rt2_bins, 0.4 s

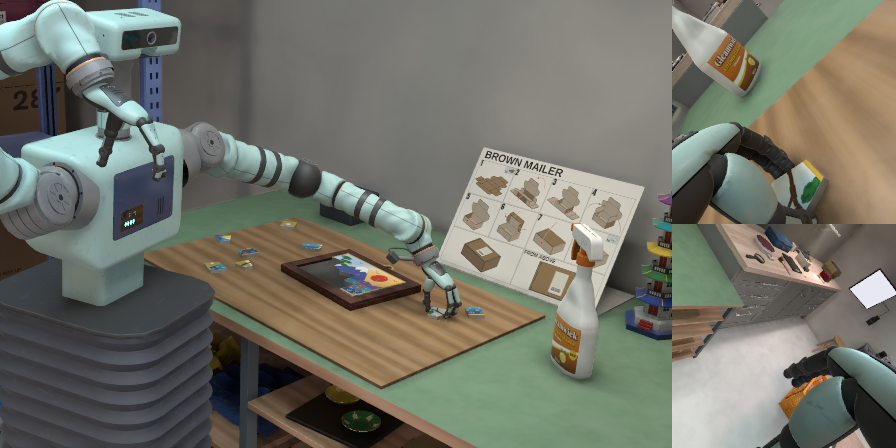R 364 -392 535, 0 0 -100, 100 0 0, 81, tips 13 -10 103, 18 89 104, 3 90 105. L 540 491 22, 0 0 -100, -98 19 0, 38, tips 13 -12 105, 18 -62 105, 4 -64 106. Base. Camera 1137 -1366 874, -40 86 -32, 90 44 5

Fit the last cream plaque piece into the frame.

0 128 128 128 128 128 128 0 128 128 128 128 128 128 128 128 128 126 129 137 128 128 126 187 128 122 128 128 132 127 128 131 128 128 128 128
